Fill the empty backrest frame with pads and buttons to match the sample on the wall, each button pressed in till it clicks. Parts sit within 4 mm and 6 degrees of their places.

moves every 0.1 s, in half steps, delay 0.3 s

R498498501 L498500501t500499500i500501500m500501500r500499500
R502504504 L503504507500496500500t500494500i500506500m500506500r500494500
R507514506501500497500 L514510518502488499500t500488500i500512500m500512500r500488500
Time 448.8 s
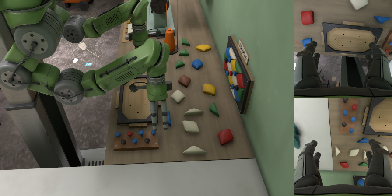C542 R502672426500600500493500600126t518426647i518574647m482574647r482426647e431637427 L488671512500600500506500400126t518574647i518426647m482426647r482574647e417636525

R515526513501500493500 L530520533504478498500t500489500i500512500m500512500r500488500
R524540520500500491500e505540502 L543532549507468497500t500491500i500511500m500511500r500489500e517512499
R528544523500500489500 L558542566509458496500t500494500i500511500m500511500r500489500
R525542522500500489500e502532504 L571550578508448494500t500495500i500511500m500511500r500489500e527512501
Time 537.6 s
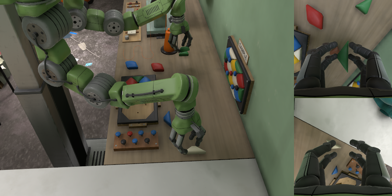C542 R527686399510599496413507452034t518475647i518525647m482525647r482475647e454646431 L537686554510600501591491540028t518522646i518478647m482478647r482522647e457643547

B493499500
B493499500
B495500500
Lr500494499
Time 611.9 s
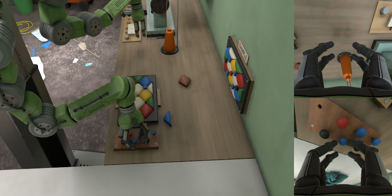C542 R480711424512597479587500550024t518480647i518520647m482521647r482480647e399668420 L486686600507599507501492600047t518531646i518469647m482469646r482531646e430638539

Rt500505498i500492497m500493498r500506498
Rt500508496i500487494m500490495r500510495
Ri500486495m500490496r500510496
R499498498t500510497i500486495m500492497r500508497
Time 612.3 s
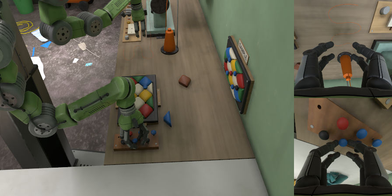C542 R479711424512597479587500550020t518483647i518518647m482516646r482485646e399668420 L486686600507599507501492600047t518531646i518469647m482469646r482531646e430638539

R499490498r500504499
R497476499
R498456501
R500440511500498500500
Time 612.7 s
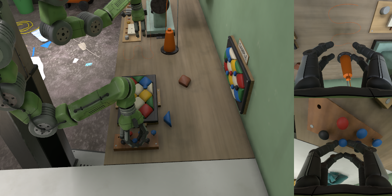C542 R480711424512597479587500550017t518483646i518517646m482507643r482493642e399668420 L486686600507599507501492600047t518531646i518469647m482469646r482531646e430638539

R507438545500490500500
R513448579501484502500
R516470600501480502500
R518488610500476500500
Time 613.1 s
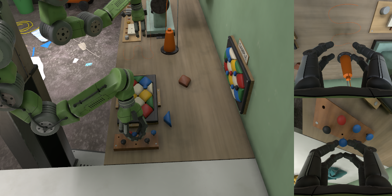C542 R480701427513597479586499551017t518484647i518517646m482506643r482493643e401667421 L486686600507599507501492600047t518531646i518469647m482469646r482531646e430638539

R519496612500476500500
R519498612503476501500
R519500612502476499500
R517504608502476499500
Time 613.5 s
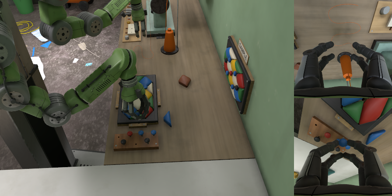C542 R484695449516597481577500564017t518484647i518517646m482506643r482493643e409663428 L486686600507599508501492600047t518531646i518469647m482469646r482531646e430638539

R514512592502480499500
R510520568504486498500
R505524537504492498500
R500522511
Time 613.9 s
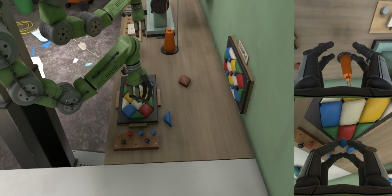C542 R489696474518597483564501577017t518484647i518517646m482506643r482493643e418660439 L486686600507599508501492600047t518531646i518469647m482469646r482531646e430638539

R497516499
R499506498
hold
hold
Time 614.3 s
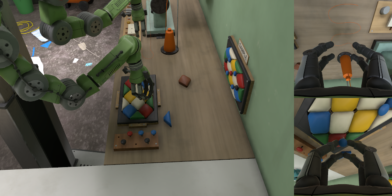C542 R490701481519597485560501580017t518484647i518517646m482506643r482493643e420659443 L486686600507599507501492600047t518531646i518469647m482469646r482531646e430638539

hold
R505502507503498507500
R510504513506498515500
R509504511505500511500
